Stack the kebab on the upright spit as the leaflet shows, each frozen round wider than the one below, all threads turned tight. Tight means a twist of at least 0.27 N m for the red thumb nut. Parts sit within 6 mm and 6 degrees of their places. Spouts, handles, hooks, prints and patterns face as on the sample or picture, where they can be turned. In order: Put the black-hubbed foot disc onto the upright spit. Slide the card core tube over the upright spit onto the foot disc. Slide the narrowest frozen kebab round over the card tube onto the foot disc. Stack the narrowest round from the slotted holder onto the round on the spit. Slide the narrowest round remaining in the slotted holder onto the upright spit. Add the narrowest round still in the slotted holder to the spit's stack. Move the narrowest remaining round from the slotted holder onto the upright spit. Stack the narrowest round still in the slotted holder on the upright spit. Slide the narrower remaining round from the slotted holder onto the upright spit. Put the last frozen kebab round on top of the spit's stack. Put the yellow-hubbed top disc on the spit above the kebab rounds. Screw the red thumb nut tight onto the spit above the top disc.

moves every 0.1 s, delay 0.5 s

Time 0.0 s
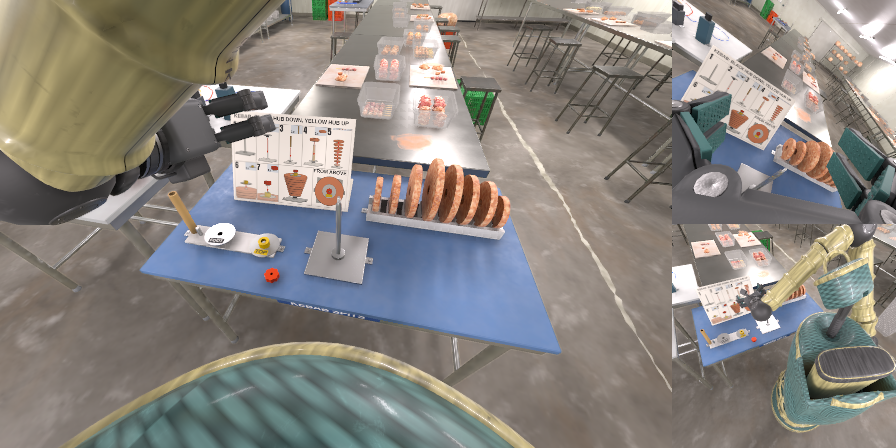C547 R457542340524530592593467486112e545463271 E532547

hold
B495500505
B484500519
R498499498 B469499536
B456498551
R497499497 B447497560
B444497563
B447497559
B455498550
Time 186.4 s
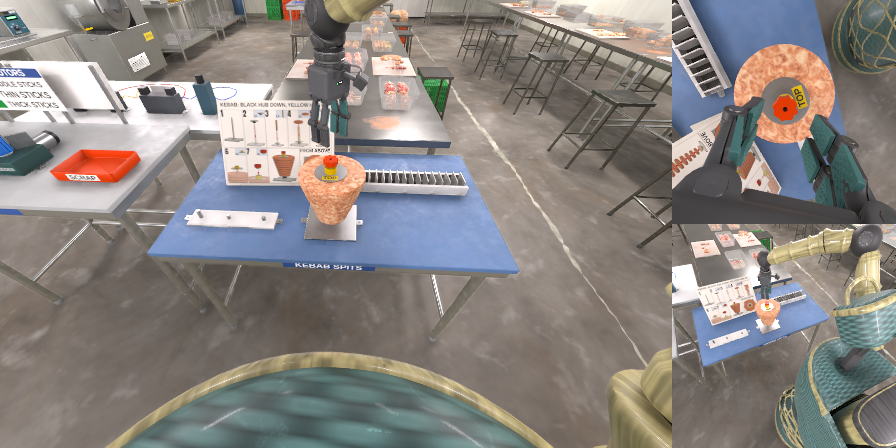C547 R493572396500600500435500424056e563472308 E506547

hold
hold
hold
hold
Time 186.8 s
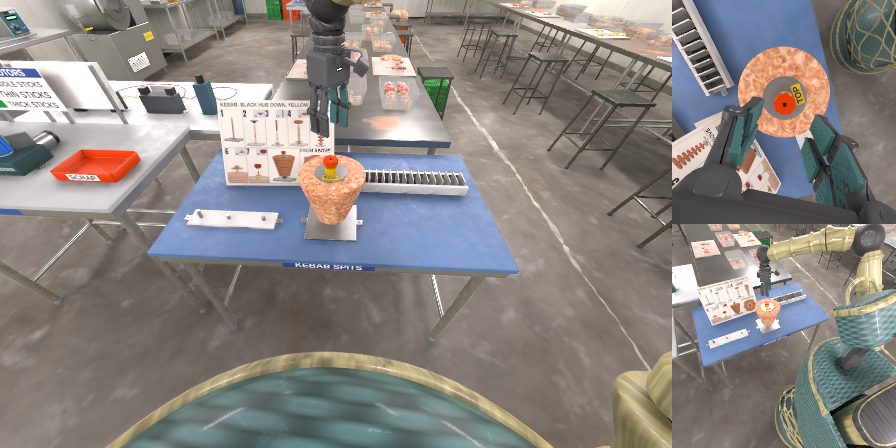C547 R492568396500600500435500424056e563471307 E506547

hold
hold
hold
hold
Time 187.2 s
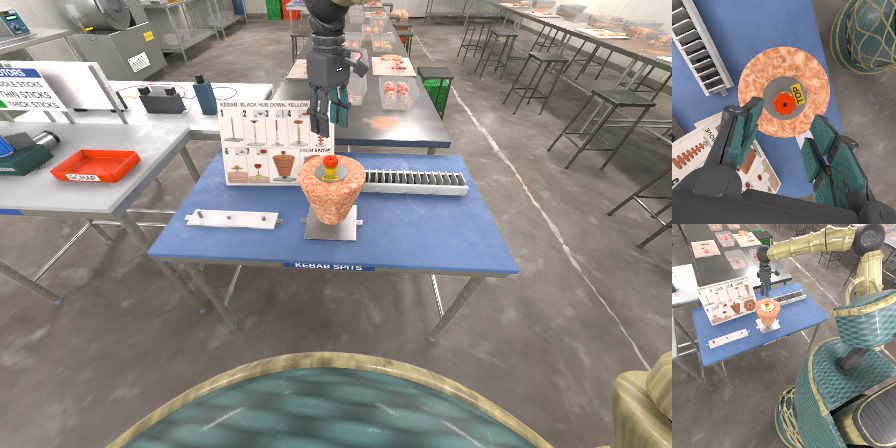C547 R492568396500600500435500424056e563471307 E506547

hold
hold
hold
hold
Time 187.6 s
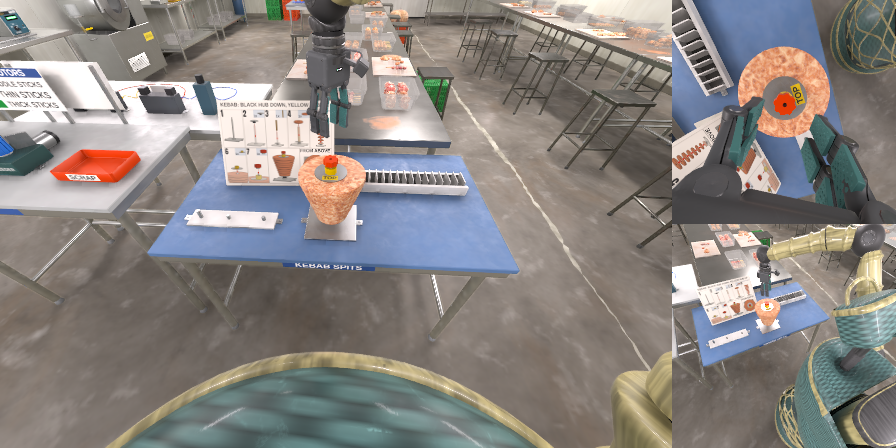C547 R492568396500600500435500424056e563471307 E506547

done
